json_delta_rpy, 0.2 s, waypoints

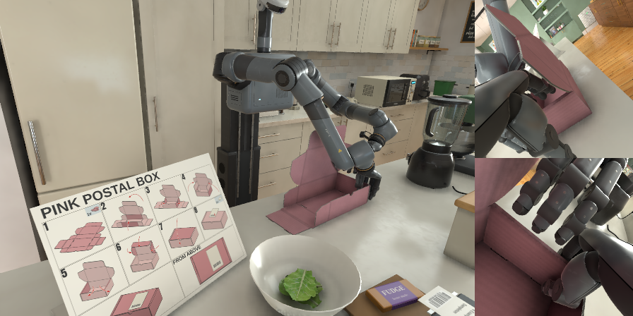R 549 110 941, 0 1 -100, -6 100 1, 3, tips 17 28 123, 24 48 124, 6 48 125, -13 47 121. L 470 153 1003, 3 -33 -94, -4 94 -33, 96, tips 17 12 122, 29 -105 124, 6 -107 125, -18 -107 121. Base. Camera 1090 -870 1448, -76 55 -35, 57 82 2

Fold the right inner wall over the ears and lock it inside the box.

{"right": {"position": {"x": 12.1, "y": 12.3, "z": -0.2}, "rotation": {"roll": 0.0, "pitch": -0.2, "yaw": -0.1}, "grip": 0.00, "thumb": {"thumb_x": 3.2, "thumb_y": 29.9, "thumb_z": -11.9}, "index": {"index_x": -1.0, "index_y": -16.0, "index_z": -7.8}, "middle": {"middle_x": 0.0, "middle_y": -9.0, "middle_z": -5.1}, "ring": {"ring_x": 0.0, "ring_y": -1.3, "ring_z": -0.6}}, "left": {"position": {"x": 13.6, "y": 13.9, "z": -2.2}, "rotation": {"roll": 0.1, "pitch": 0.2, "yaw": -0.8}, "thumb": {"thumb_x": -0.4, "thumb_y": 0.6, "thumb_z": -0.6}, "index": {"index_x": 0.0, "index_y": -1.3, "index_z": -0.1}, "middle": {"middle_x": 0.0, "middle_y": 0.6, "middle_z": -0.1}, "ring": {"ring_x": 0.4, "ring_y": -0.1, "ring_z": 0.0}}, "base": {"forward": 0.1, "left": 0.0, "turn_left": 0.0}}
